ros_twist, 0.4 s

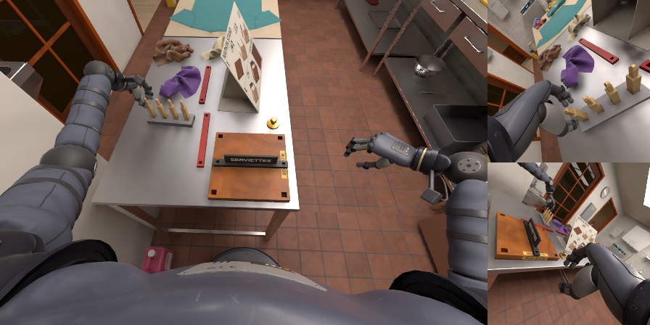R 449 -298 173, 25 33 -91, 55 73 42, 34, tips 15 22 125, 24 71 126, 6 72 125, -10 40 66, -21 39 60. L 694 451 108, 0 -1 -100, -100 2 0, 32, tips 15 -25 124, 23 -71 125, 6 -71 125, -10 -40 65, -22 -39 59. Base. Head 5 60. Camera 116 6 675, 50 4 -87, 9 -100 0

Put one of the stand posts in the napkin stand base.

right_twist: {linear: {x: 0.000, y: 0.000, z: 0.000}, angular: {x: 0.00, y: 0.00, z: 0.00}}
right_gripper: {position: 0.034}
right_thumb: {thumb_x: 0.000, thumb_y: 0.000, thumb_z: 0.000}
right_index: {index_x: 0.000, index_y: 0.000, index_z: 0.000}
right_middle: {middle_x: 0.000, middle_y: 0.000, middle_z: 0.000}
right_ring: {ring_x: 0.000, ring_y: 0.000, ring_z: 0.000}
right_little: {little_x: 0.000, little_y: 0.000, little_z: 0.000}
left_twist: {linear: {x: 0.000, y: 0.000, z: -0.062}, angular: {x: 0.00, y: 0.00, z: 0.00}}
left_gripper: {position: 0.036}
left_thumb: {thumb_x: 0.000, thumb_y: 0.010, thumb_z: 0.003}
left_index: {index_x: 0.000, index_y: -0.004, index_z: 0.002}
left_middle: {middle_x: 0.000, middle_y: -0.006, middle_z: 0.002}
left_ring: {ring_x: 0.000, ring_y: 0.000, ring_z: 0.003}
left_little: {little_x: 0.000, little_y: 0.000, little_z: 0.000}
cmd_vel: {linear: {x: 0.000, y: 0.000}, angular: {z: 0.000}}
head: {pan: 0.00, tilt: 0.00}
